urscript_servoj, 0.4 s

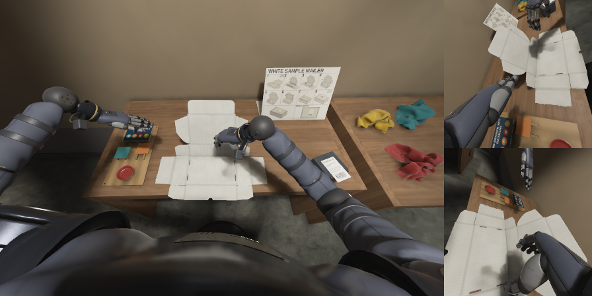R joints 34 17 -49 109 43 -80 -4, 444 36 191, 0 -1 -100, 42 91 -1, 73, tips 15 3 125, 21 90 125, 4 91 125, -12 91 121, -28 93 108. L joints 0 70 3 98 90 -76 -40, 431 450 224, -15 8 -99, -68 71 16, 31, tips 56 -104 75, 27 -146 95, 4 -153 102, -18 -145 97, -39 -121 87. Torso joints 821. Base. Head 8 57. Camera 119 11 719, 53 8 -84, 14 -99 0
servoj([0.6013, 0.2934, -0.8610, 1.9099, 0.7591, -1.3917, -0.0764]) # right
rq_move(61) # right
set_thumb([0.015, 0.003, 0.125]) # right
set_index([0.021, 0.090, 0.125]) # right
set_middle([0.004, 0.091, 0.125]) # right
set_ring([-0.012, 0.091, 0.121]) # right
set_little([-0.028, 0.093, 0.108]) # right
servoj([-0.0047, 1.2223, 0.0538, 1.7168, 1.5724, -1.3198, -0.6967]) # left
rq_move(173) # left
set_thumb([0.056, -0.104, 0.075]) # left
set_index([0.027, -0.146, 0.095]) # left
set_middle([0.004, -0.153, 0.102]) # left
set_ring([-0.018, -0.145, 0.097]) # left
set_little([-0.039, -0.121, 0.087]) # left
set_torso([0.821])
set_base([0.000, 0.000, 0.0000])
set_head([0.1407, 1.0005])

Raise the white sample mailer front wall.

servoj([0.5886, 0.2160, -0.9867, 1.5448, 0.8983, -1.1555, -0.5164]) # right
set_index([0.021, 0.090, 0.126]) # right
set_ring([-0.012, 0.092, 0.121]) # right
servoj([0.1383, 1.1997, -0.2598, 2.0660, 1.2675, -1.5273, 0.0413]) # left
set_index([0.028, -0.146, 0.094]) # left
set_ring([-0.018, -0.145, 0.098]) # left
set_little([-0.040, -0.123, 0.084]) # left
set_base([0.000, 0.000, 0.0001])
